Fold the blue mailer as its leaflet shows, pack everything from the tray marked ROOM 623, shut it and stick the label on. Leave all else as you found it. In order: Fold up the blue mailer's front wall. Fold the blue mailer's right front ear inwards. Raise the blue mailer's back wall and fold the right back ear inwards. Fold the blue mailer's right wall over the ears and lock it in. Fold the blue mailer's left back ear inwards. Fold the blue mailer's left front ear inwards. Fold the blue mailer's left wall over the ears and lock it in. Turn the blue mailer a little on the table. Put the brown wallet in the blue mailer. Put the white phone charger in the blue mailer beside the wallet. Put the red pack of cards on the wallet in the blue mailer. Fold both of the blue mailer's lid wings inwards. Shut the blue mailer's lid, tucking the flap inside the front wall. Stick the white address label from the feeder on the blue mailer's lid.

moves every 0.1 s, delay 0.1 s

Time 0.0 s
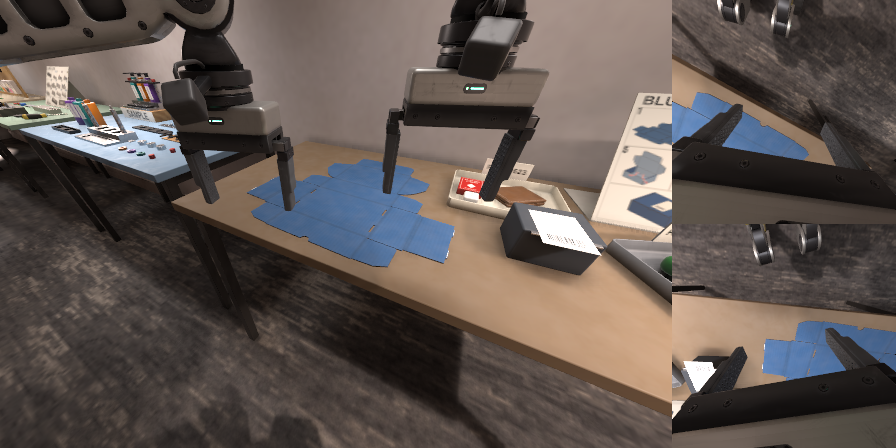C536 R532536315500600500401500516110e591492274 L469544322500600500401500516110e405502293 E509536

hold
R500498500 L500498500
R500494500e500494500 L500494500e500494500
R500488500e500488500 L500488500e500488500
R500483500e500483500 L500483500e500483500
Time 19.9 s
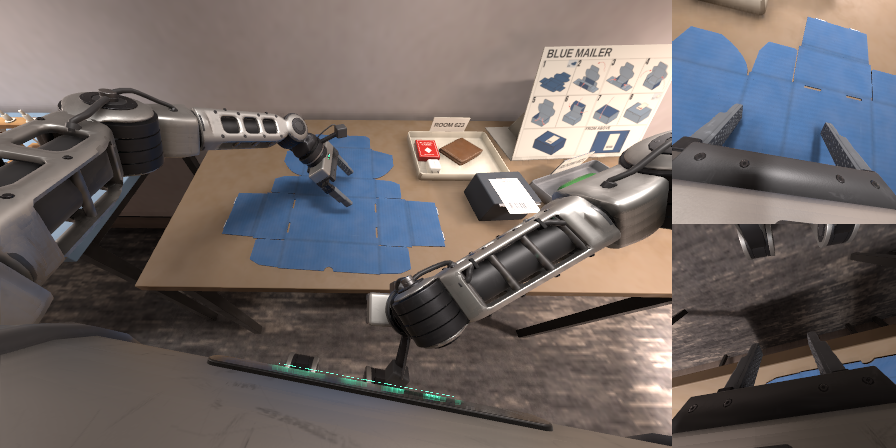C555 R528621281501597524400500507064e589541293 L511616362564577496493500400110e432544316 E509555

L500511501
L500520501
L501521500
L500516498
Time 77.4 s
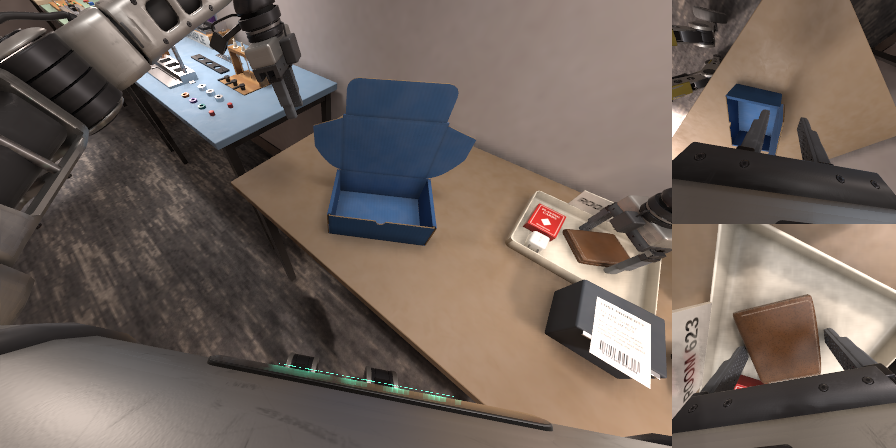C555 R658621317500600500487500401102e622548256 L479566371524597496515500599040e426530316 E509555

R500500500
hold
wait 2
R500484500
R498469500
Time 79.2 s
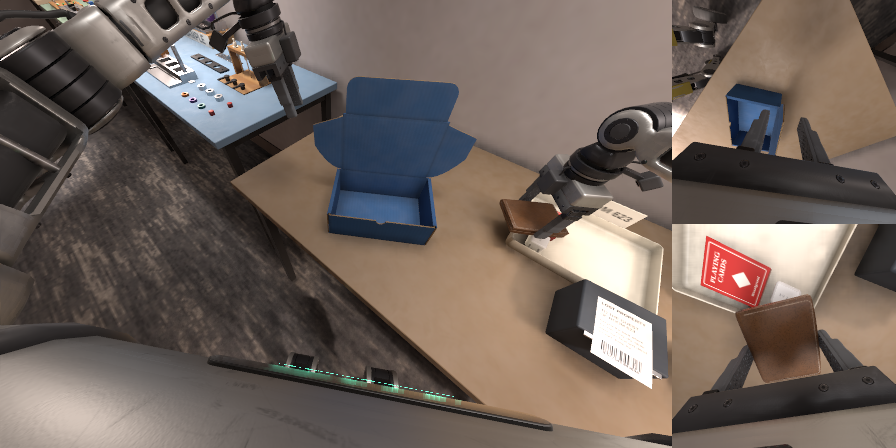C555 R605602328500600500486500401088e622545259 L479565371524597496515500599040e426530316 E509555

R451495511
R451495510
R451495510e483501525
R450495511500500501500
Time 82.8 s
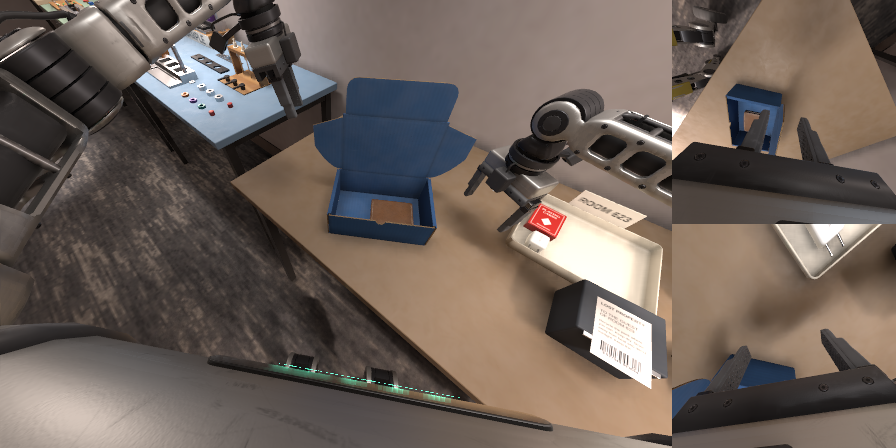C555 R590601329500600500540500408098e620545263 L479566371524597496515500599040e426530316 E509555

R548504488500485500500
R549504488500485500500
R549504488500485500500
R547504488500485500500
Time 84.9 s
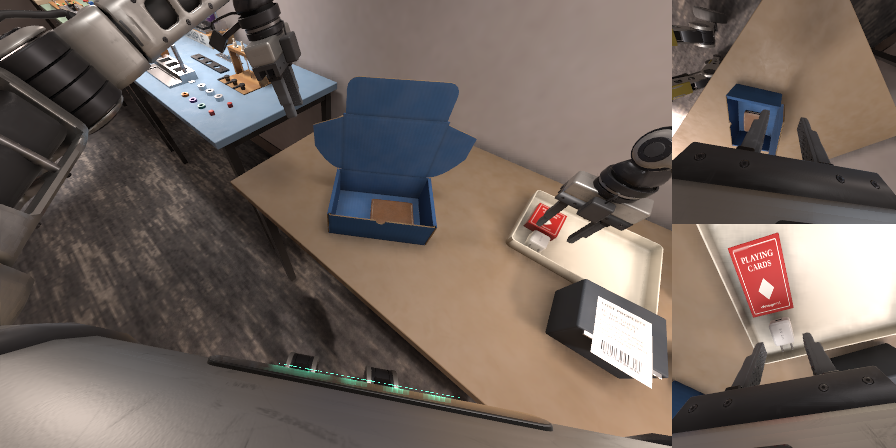C555 R624612321500600500571500429052e626543250 L479565371524597496515500599040e426530316 E509555

R499529501
R500516499
hold
R500500500
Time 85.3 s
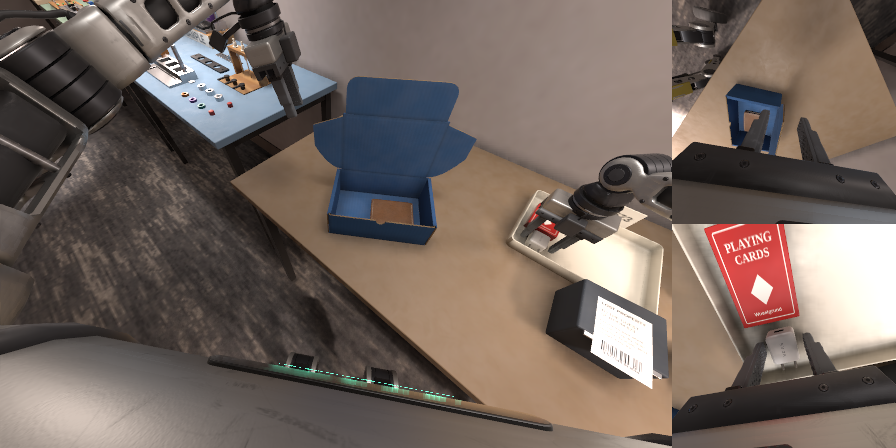C555 R623620321500600500571500430052e625546251 L479565371524597496515500599040e426530316 E509555

hold
R500500500500500500476
hold
hold
R500500500
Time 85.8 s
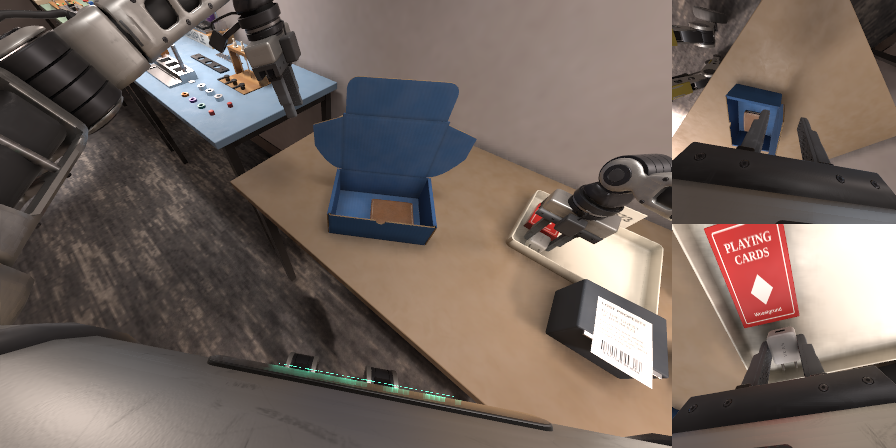C555 R623620321500600500571500430035e625546251 L479565371524597496515500599040e426530316 E509555

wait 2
R500484500
R498468501
R486465503500504500500
R472470506500507500500
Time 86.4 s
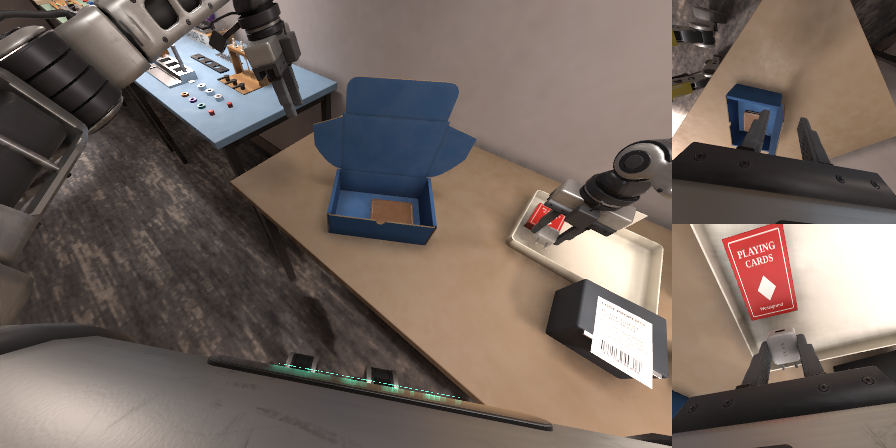C555 R621609322500600500569500428035e626543250 L479565371524597496515500599040e426530316 E509555

R460478509500510500500
R454484511500512500500e493499519
R452488511499512500500e491499522
R452489511500512501500
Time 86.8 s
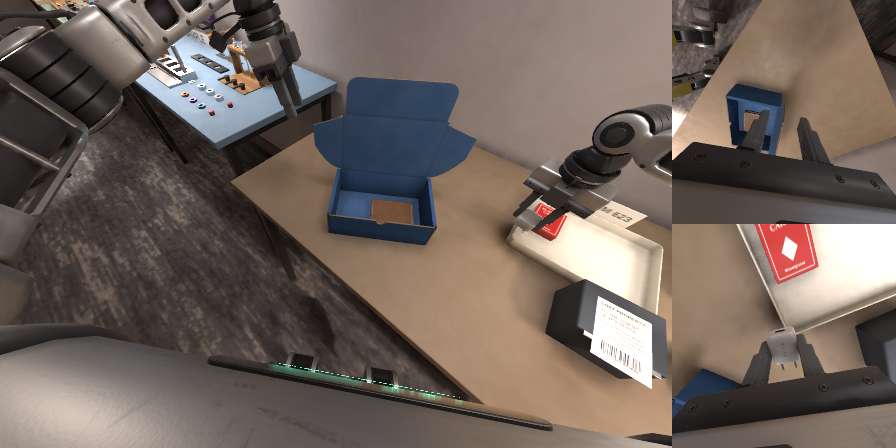C555 R602601326500600500556500417035e623542257 L479565371524597496515500599040e426530316 E509555

R452489511500512501500
R452487511500512500500
R452488511500513500500
R452490511500513500500
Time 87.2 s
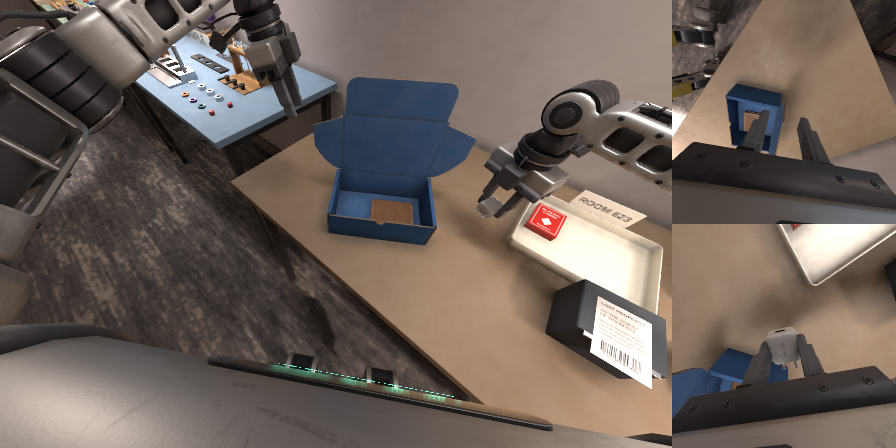C555 R580596331500600500540500408035e617544268 L479565371524597496515500599040e426530316 E509555

R451493511500512500500
R450495511500512501500
R451498511500512501500e472501528
R451500511500512500500
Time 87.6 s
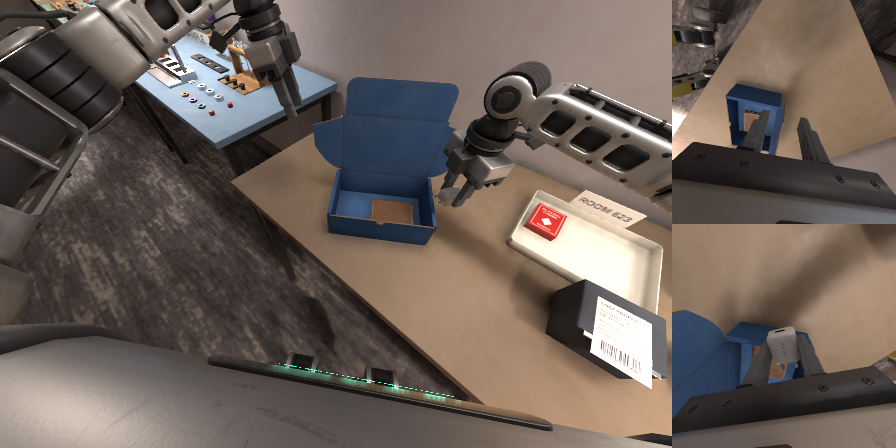C555 R559594335500600500522500402035e605545281 L479565371524597496515500599040e426530316 E509555

R451501511500513500500
R451502511500513500504
R451502511500512500500
R451502511501512500500
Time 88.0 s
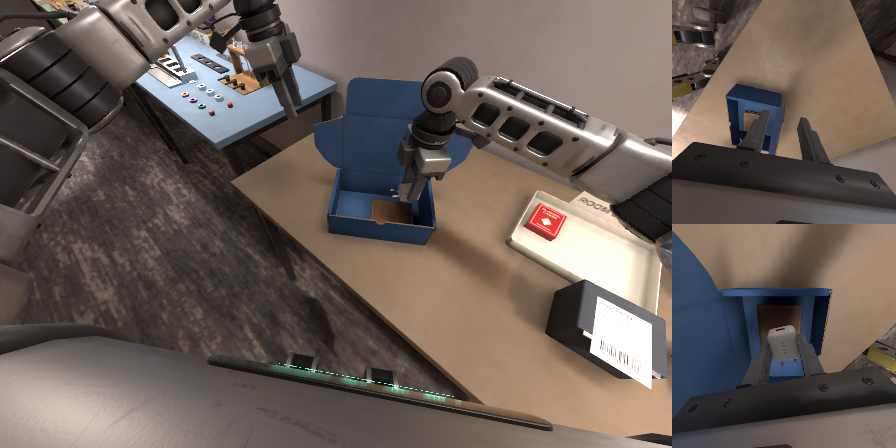C555 R537595340500600499503499400035e589547292 L479566371524597496515500599040e426530316 E509555

R451503512501512500500
R453506511500511501500
R467522507500508501500
R483539503501504500500
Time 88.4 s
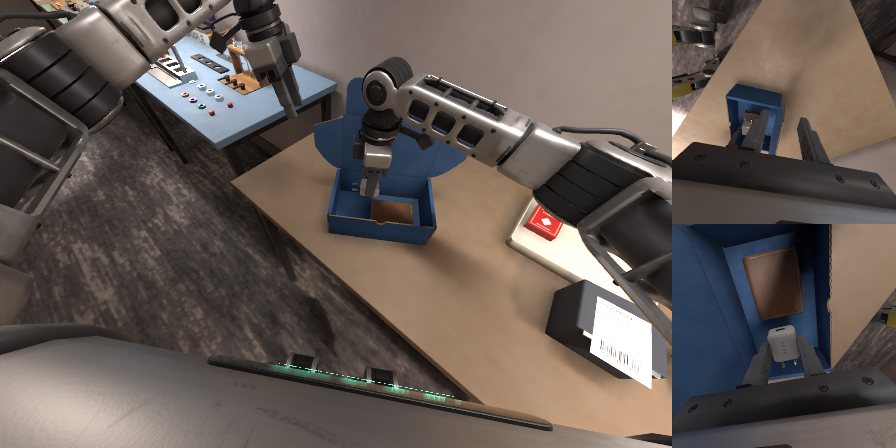C555 R518599345500600499487499401035e572549297 L479566371524597496515500599040e426530316 E509555

R494547502501502500500e490519496
R499546501e494516496
R500534500
R501519500
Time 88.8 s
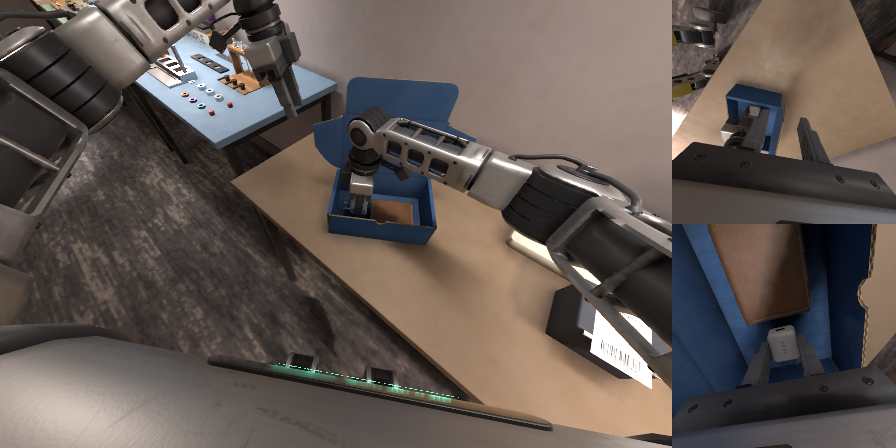C555 R516618345500600500485500401035e568556295 L479565371524597496515500599040e426530316 E509555

R501508500
hold
hold
R501504500500500500540
R501500500500500500540
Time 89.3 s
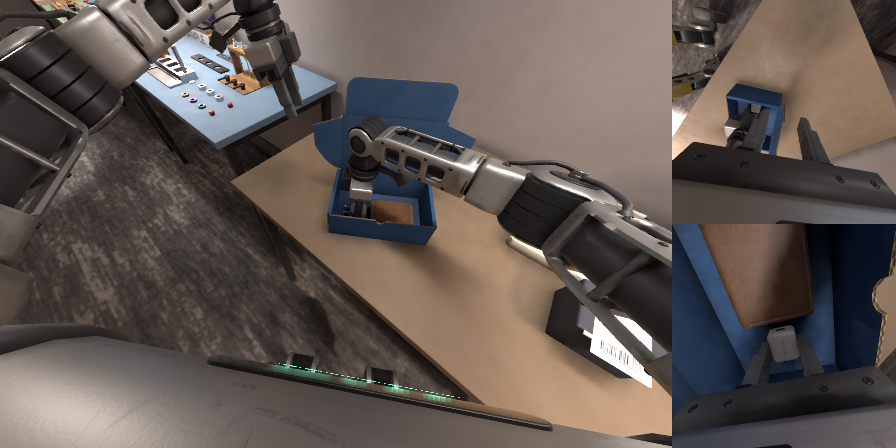C555 R516619345500600500485500401035e568557296 L479565371524597496515500599040e426530316 E509555

R501483500500500500540
R501463500500500500540
R502451499500500500540
R506453498500501500540
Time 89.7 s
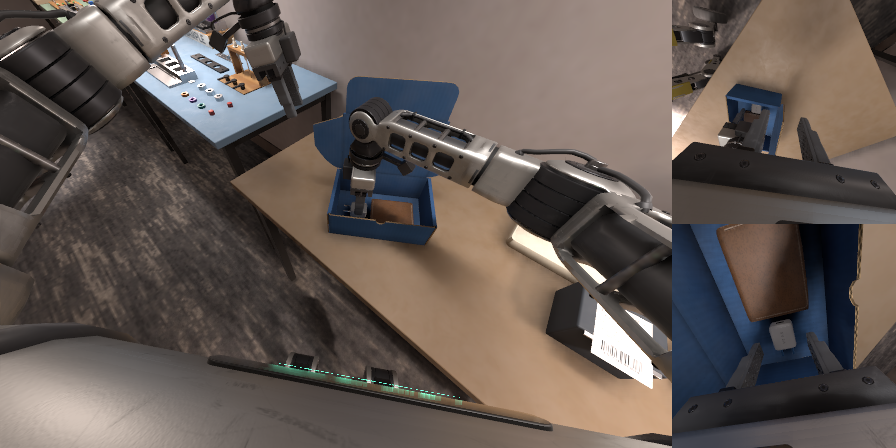C555 R516605345500600500485500401075e571551297 L479565371524597496515500599040e426530316 E509555

R523470495500504500534
R539489491499506500500
R548499489499507500500
R549502488500508500500e543500481
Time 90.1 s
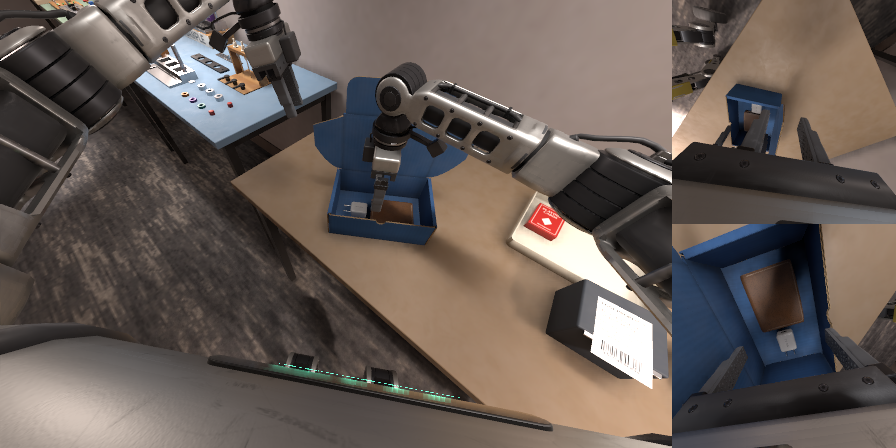C555 R531598342500600500477500403109e584549293 L479565371524597496515500599040e426530316 E509555

R549503488500508500500
R549503488499507500500
R549504489499508500500
R549503489500508499500
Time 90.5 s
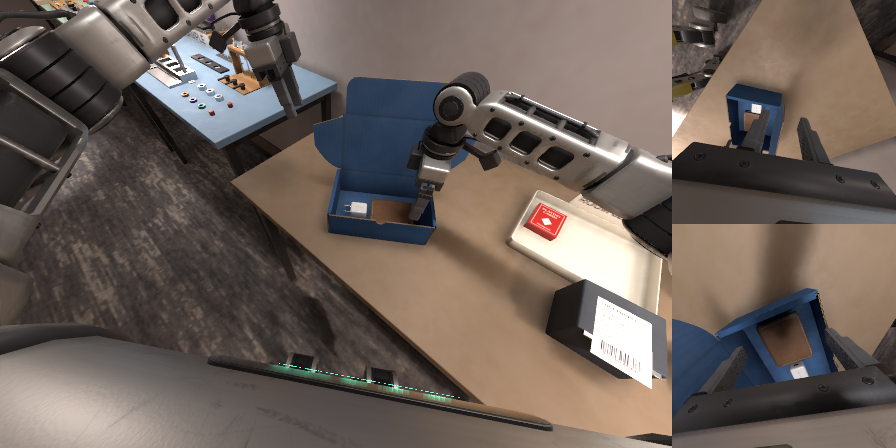C555 R553599337499600500466500406109e601549283 L479565371524597496515500599040e426530316 E509555

R549503489500508499500
R549503490500508500500
R549503493500507500500
R550503496500507500500
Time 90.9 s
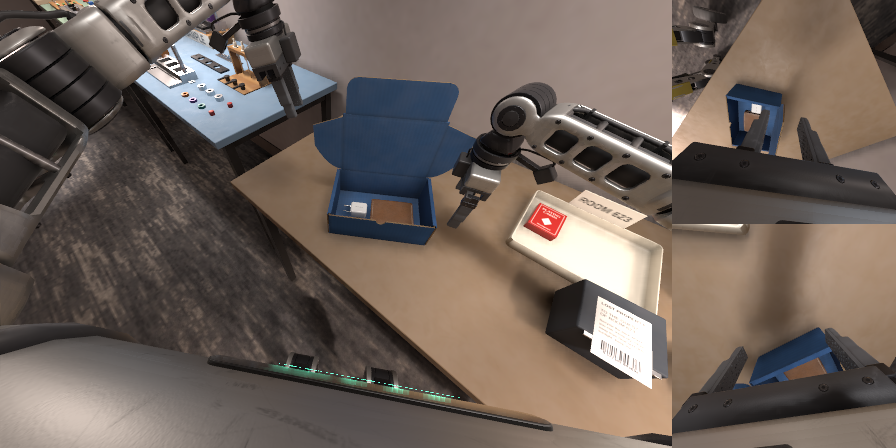C555 R575600332500600501455500411109e613549271 L479565371524597496515500599040e426530316 E509555

R550503500499508500500
R550503503499508500500e511493486
R550503504500508500500e509493489
R550503505500508499500e507494490
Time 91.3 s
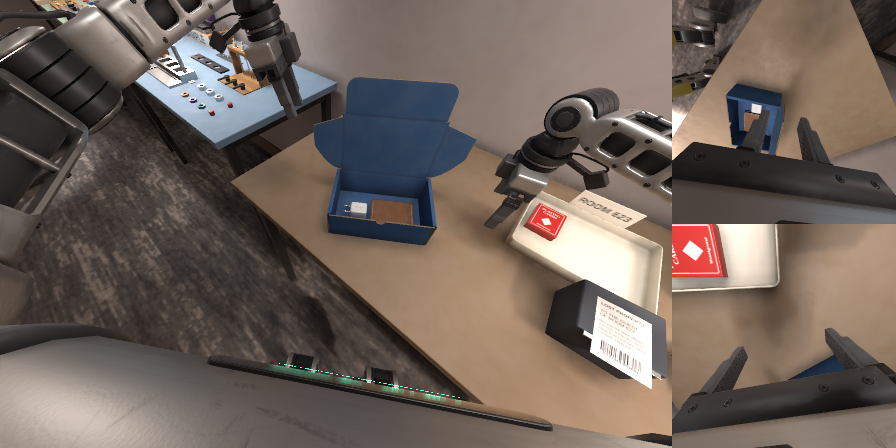C555 R597602333499600500444499417109e619546264 L479565371524597496515500599040e426530316 E509555

R550503505500508499500
R549502505500508500500
R550502505501507500500
R549503505501507499500
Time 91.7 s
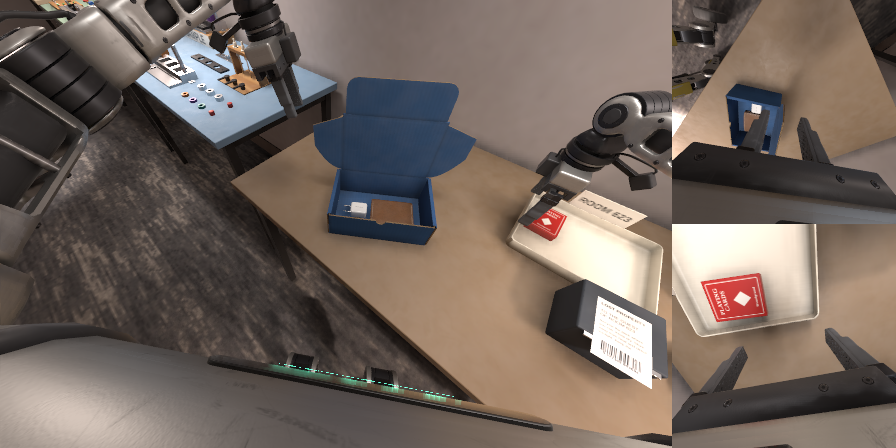C555 R619603335499600500435500424109e620545263 L479565371524597496515500599040e426530316 E509555

R548503505500508499500
R544503505500507500500
R528502503500504500500
R511500501500502499500
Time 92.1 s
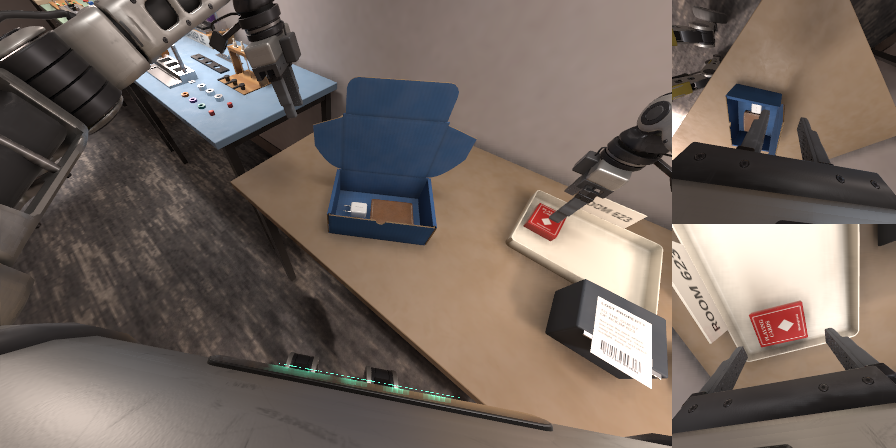C555 R637604337499600500428499431109e617544268 L479565371524597496515500599040e426530316 E509555

hold
hold
hold
R500514499500499500500
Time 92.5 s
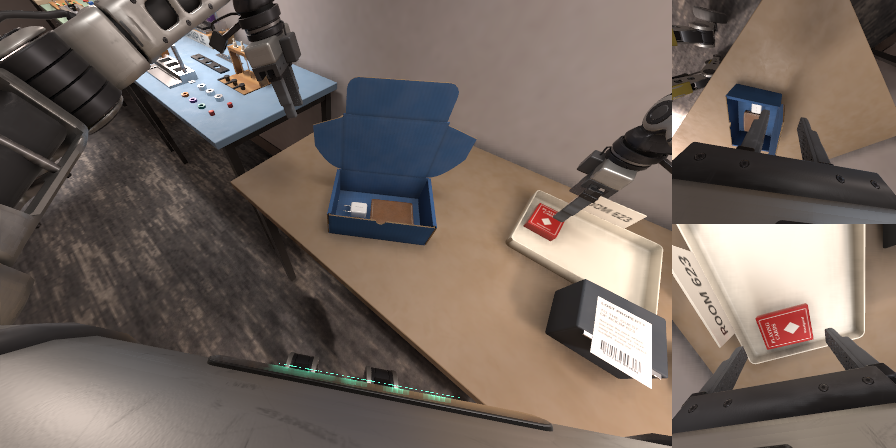C555 R637604337500600500428500431109e617544268 L479565371524597496515500599040e426530316 E509555

R501526497500498500500
R501531498
R500529499
R499523500
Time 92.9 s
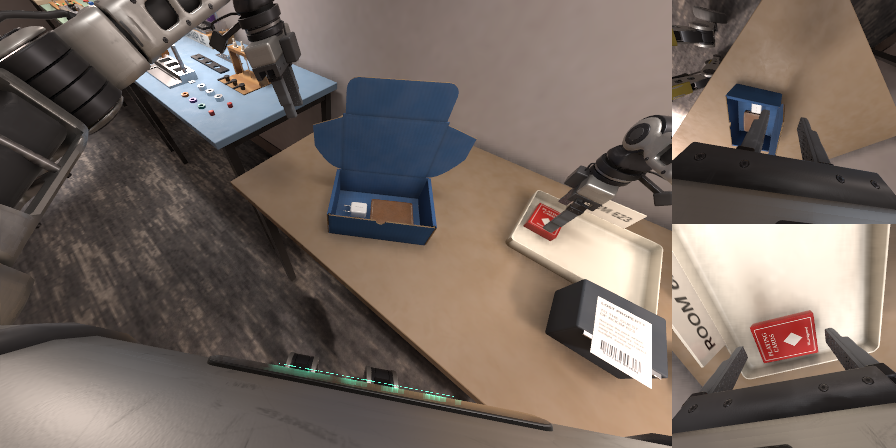C555 R638616336500600500429500430109e615549269 L479565371524597496515500599040e426530316 E509555

R500516500
R500509500
hold
hold
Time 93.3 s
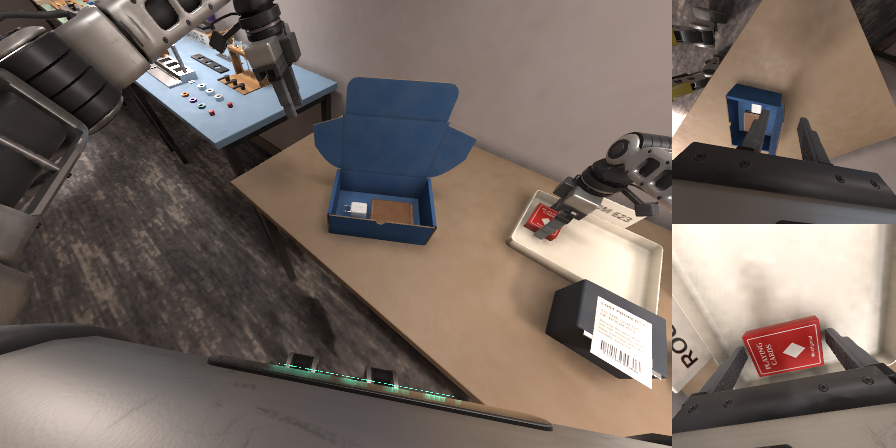C555 R638621336500600500429500430109e614551270 L479565371524597496515500599040e426530316 E509555

hold
hold
R500500500500500500475
hold
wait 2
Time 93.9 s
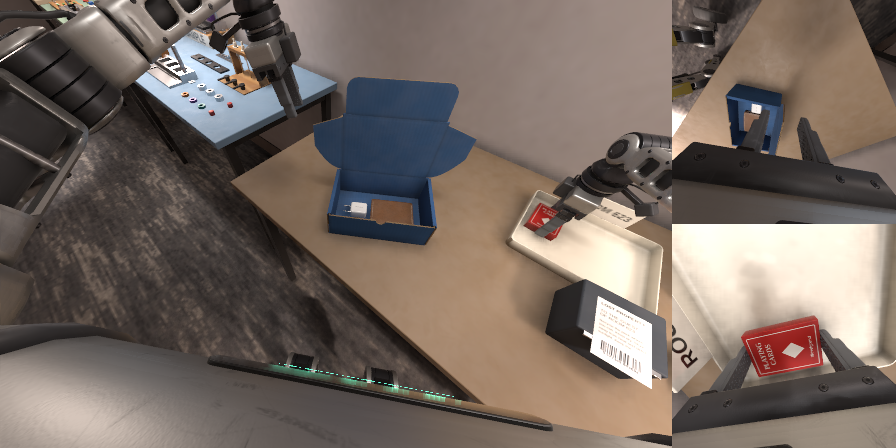C555 R638621336500600500429500430092e614551270 L479565371524597496515500599040e426530316 E509555

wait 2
R500484500500500500504
R498468500
R486464498500504500500e514483488
R472469497500508500500e513487485
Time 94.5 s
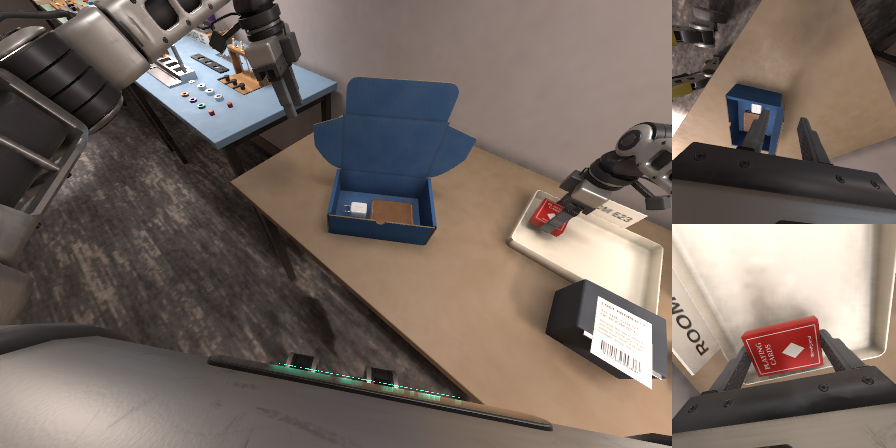C555 R637612336500600500428500430092e617546266 L479565371524597496515500599040e426530316 E509555

R461477495500510500500
R454484494500512501500
R452487494500513501500
R451487494499513501500
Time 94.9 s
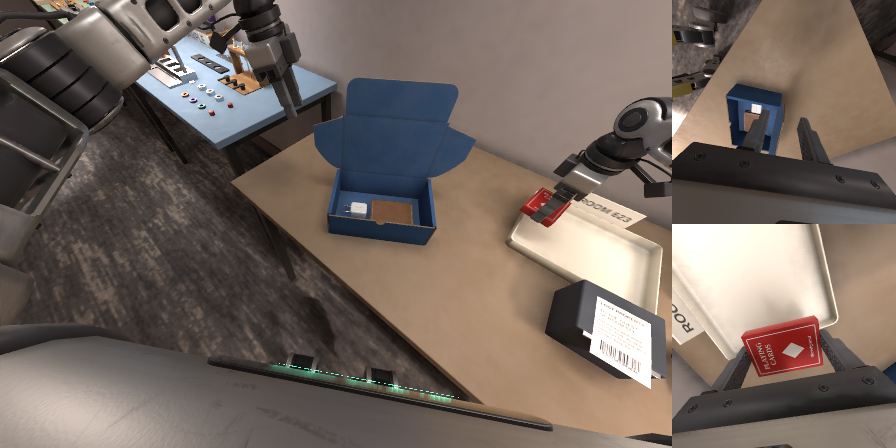C555 R619603334500600501418501443092e621545261 L479566371524597496515500599040e426530316 E509555

R451488494499513500500
R451488495500513500500
R451489496500513501500e495500509
R450490499500513501500e492500514
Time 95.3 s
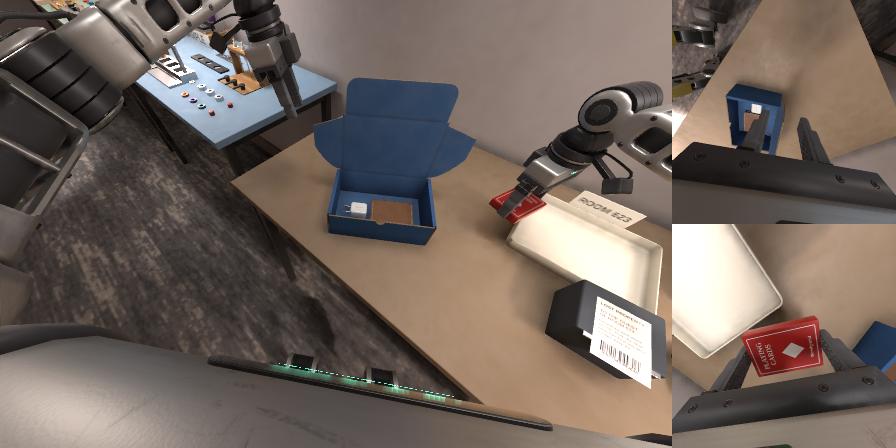C555 R597597331501600500408501460092e619546263 L479566371524597496515500599040e426530316 E509555

R450493503500513500500
R450497507500514500500
R451500511500514501500
R452501513500513501500
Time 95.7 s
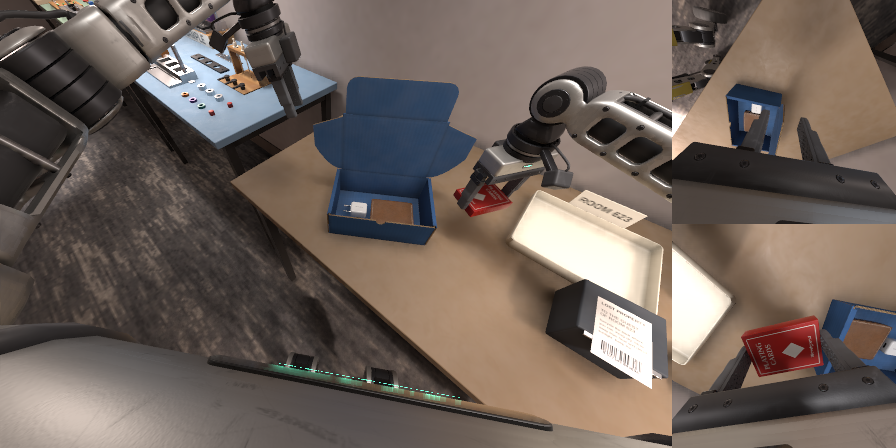C555 R575595333500600500402501480092e612548274 L479565371524597496515500599040e426530316 E509555

R452501514500513500500
R451501514500513500500
R451502514500513500500
R453504513500512500500e467501522
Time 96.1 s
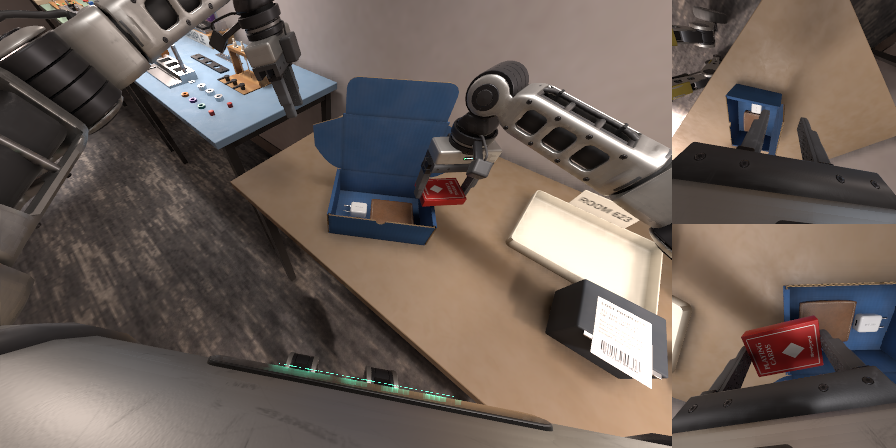C555 R554595339500600500400500500092e597551286 L479565371524597496515500599040e426530316 E509555

R461514511501510500500
R470526508501508501500
R484538504
R496542502
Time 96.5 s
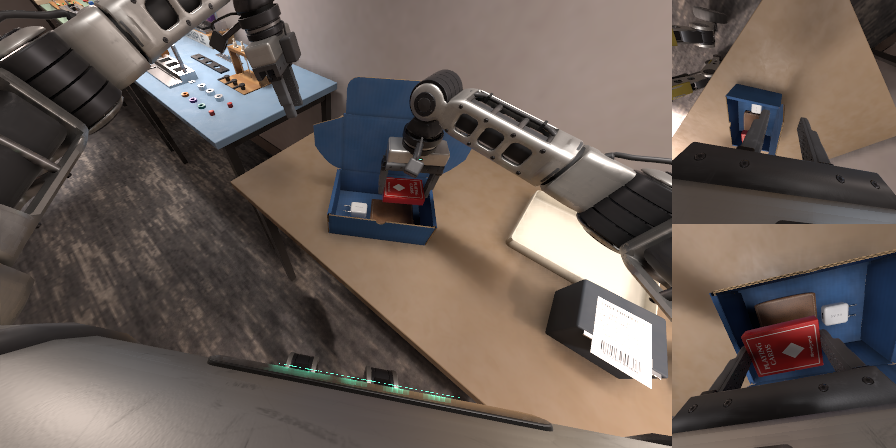C555 R538604343500600500401500514092e586555290 L479565371524597496515500599040e426530316 E509555

R501533500500500500500
R500520499
R499508500
R500502500
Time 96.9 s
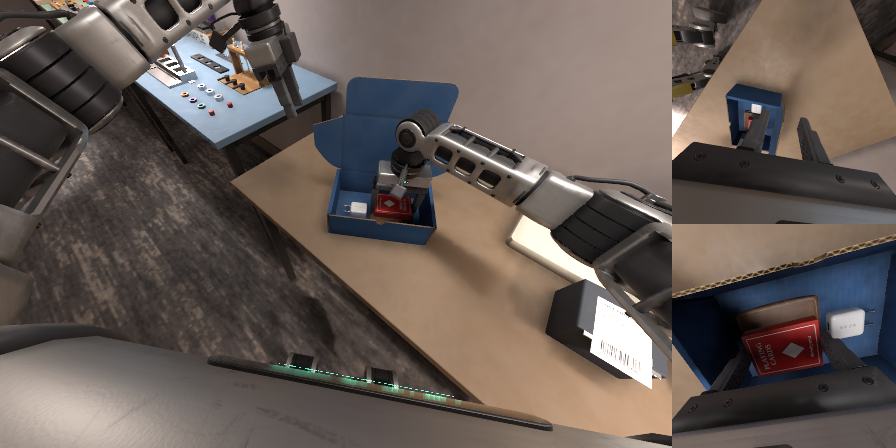C555 R538616343500600500401500514092e585559289 L479565371524597496515500599040e426530316 E509555

hold
hold
R501500500500500500510
R501495500
R500475500
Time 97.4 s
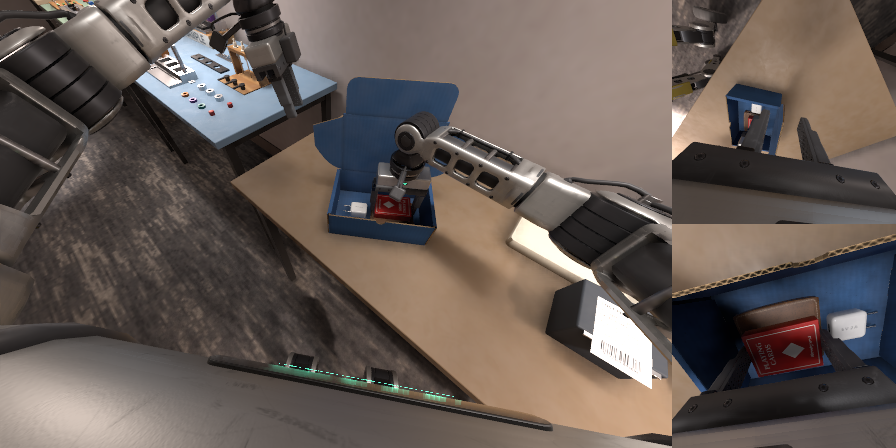C555 R538616343500600500401500514102e585559289 L479565371524597496515500599040e426530316 E509555

R500456500501499500500
R505453498502496501500e514479502
R512461496504492503500
R517474495505487504500
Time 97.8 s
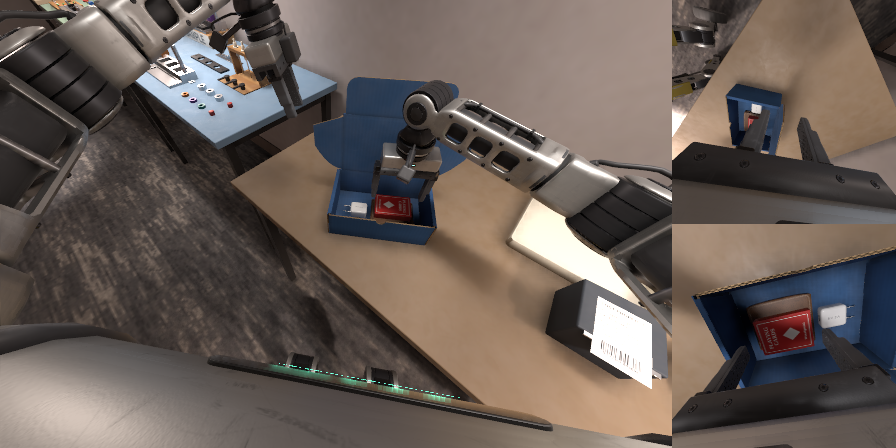C555 R539599343499600502401498510102e591552289 L479565371524597496515500599040e426530316 E509555

R520486494506484505500
R521491494507483506500
R521491495507483505500
R521490497507484505500
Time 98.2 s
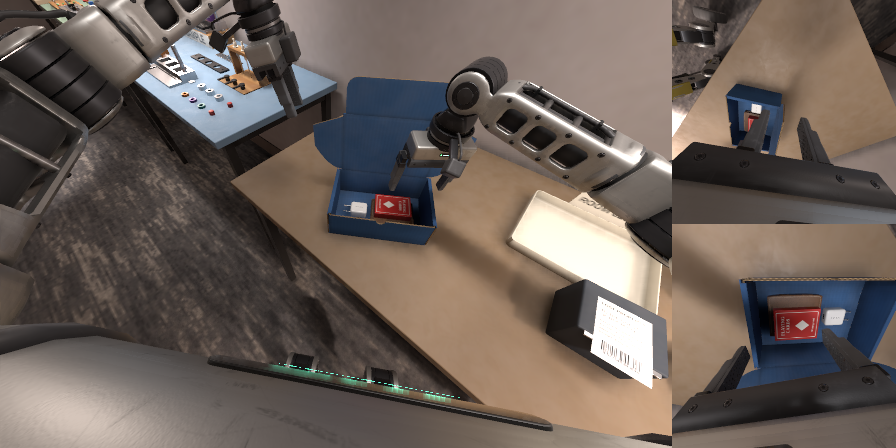C555 R548592340489599511402491485102e603551281 L479565371524597496515500599040e426530316 E509555

R521490499507484506500
R521489501507483506500
R521489502507483505500
R521489503507484505500
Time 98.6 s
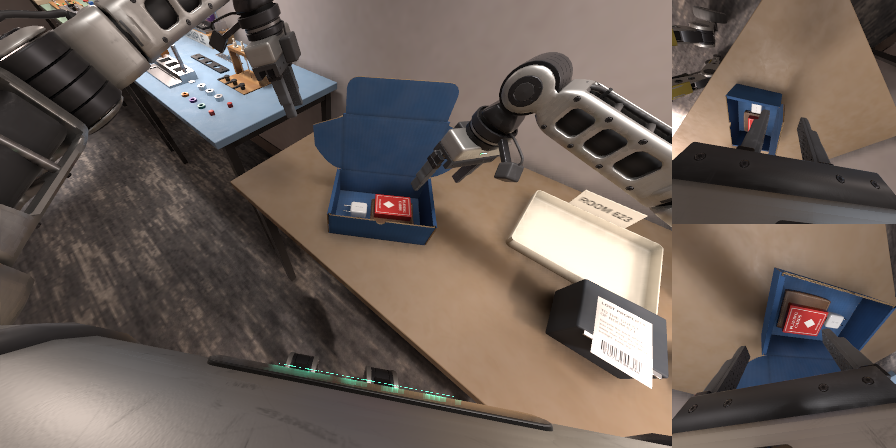C555 R557587340477596518410486460102e612549272 L479565371524597496515500599040e426530316 E509555

R521489505507484505500
R521489506508483505500
R520489506508483505500
R521489505507483505500
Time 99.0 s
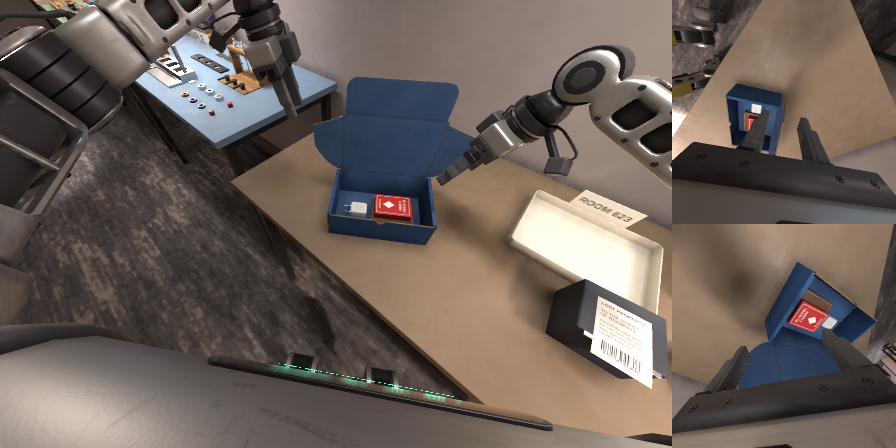C555 R567582342465591521424485437102e617548267 L479565371524597496515500599040e426530316 E509555

R521488505507483505500
R520488506507484505500
R519489506507484506500 L503500500
R518490507507483506500 L521500497
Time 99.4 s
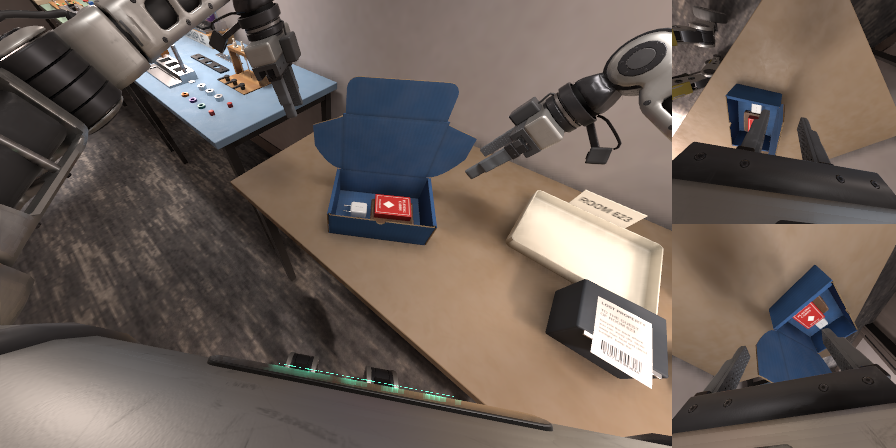C555 R576577345452585520444487418102e618547266 L479565371524597496515500599040e426530316 E509555

R516491508508483505500 L537500493500499500500
R512492511508483505500 L528500494e514497504
R506493515508483505500 L510500498
R499495519507483505500
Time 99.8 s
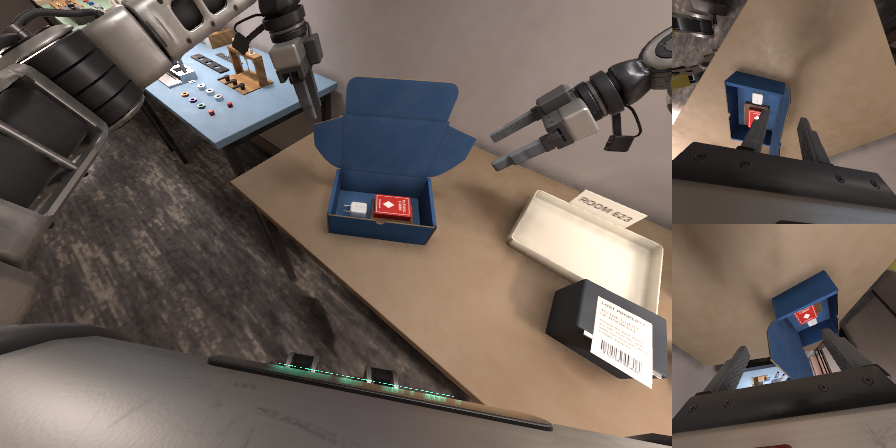C555 R582573349440579515468494406102e613546272 L490565369524597496514500599040e432529317 E509555

R495498521507485504500
R496500514504491502500
hold
R501500500501500500500
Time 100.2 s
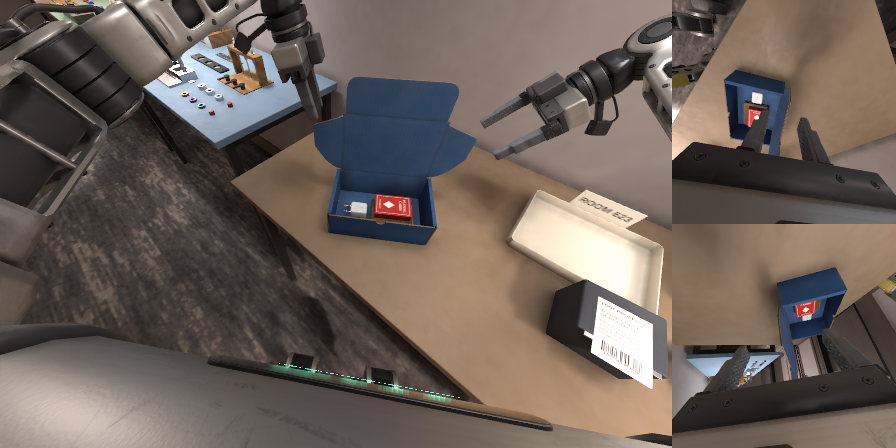C555 R581572356434574509486500401102e607544280 L490565369524597496515500599040e432529317 E509555

hold
hold
R492510501499500500460 L503512500
R484519502499500500460 L506524500499500500500
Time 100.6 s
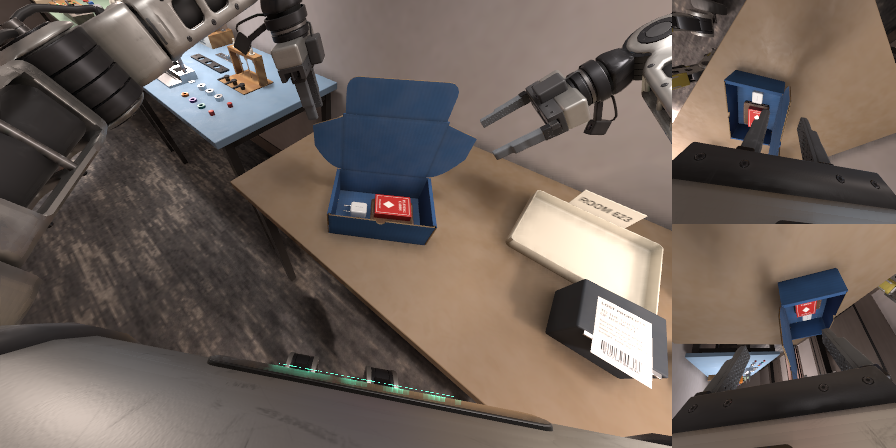C555 R581572356434574510485500401102e606545280 L490566369524597496514500599040e432530317 E509555

R480523504499500500460 L508530500
R482520504499500500474e495506502 L507527500499500500500
R489512502e497503501 L504516500
hold
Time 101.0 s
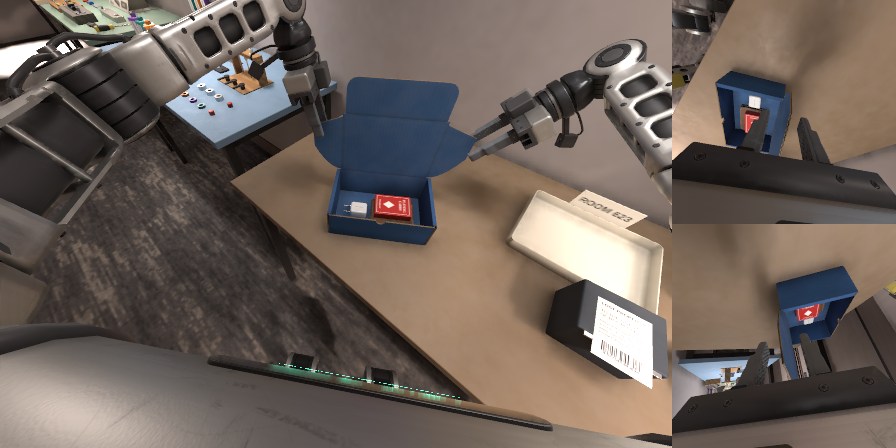C555 R573582357434574509486499401040e604549281 L493578369524597494515502599040e434535317 E509555

hold
R500500500
R500501500500500500460 L500500500500500500460
hold
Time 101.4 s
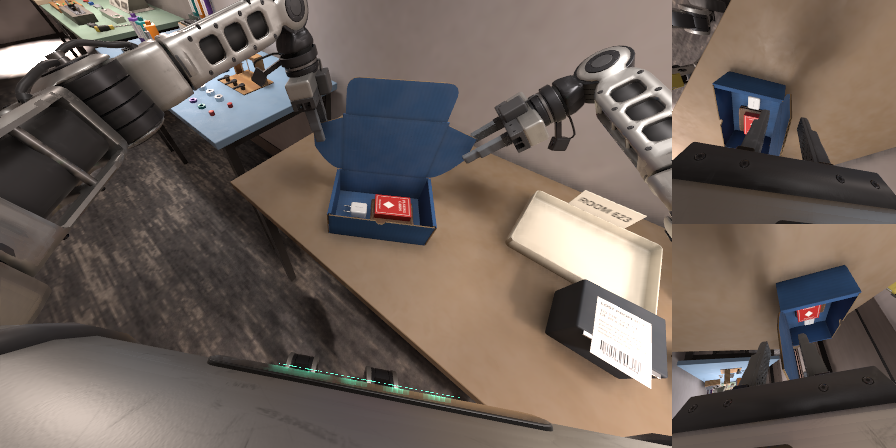C555 R572582357434574509485499401011e604549281 L494578369524597495515502599032e434535317 E509555

hold
hold
R500500499500501500500 L500500499500499500500
R499500497500508500500 L500500497500492500500
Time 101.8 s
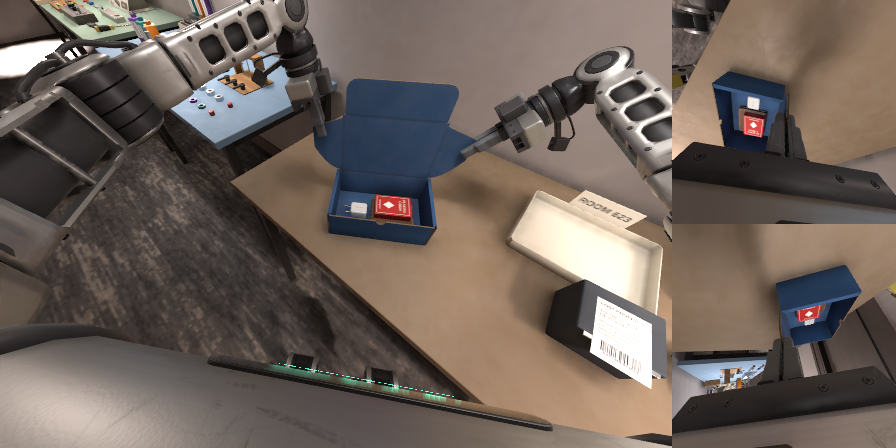C555 R572582357434574509485499401002e605549280 L494578369524597495514501599002e434535317 E509555

R498500493500515500500 L500500494500485501500
R497500491500518500500 L501500492500482501500
R497499491499518500500 L501500492499482500500
R496499492499518500500 L501500492499482500500
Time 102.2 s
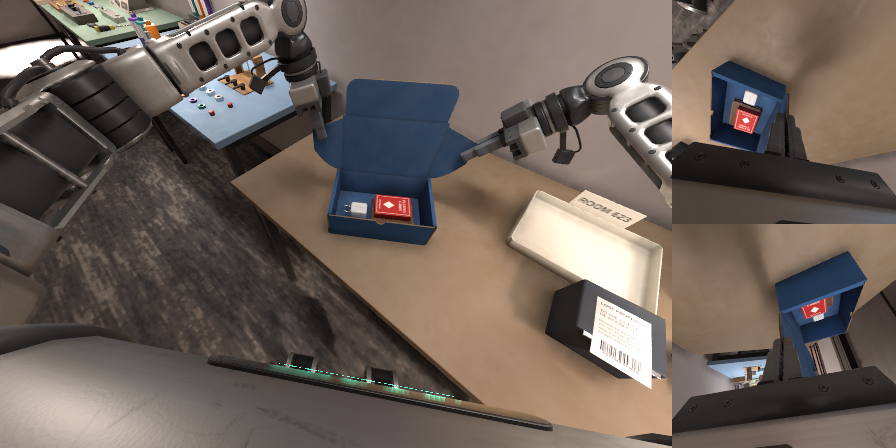C555 R571582354438575526460499408002e613553269 L494578366524597502489501599002e429537316 E509555

R495500493500518500500 L502500493499481501500
R495500493500519500500 L503500493500481500500e494497499
R494500493500518500500 L503500492500481500500
R494500493500518500500 L503500492500482500500
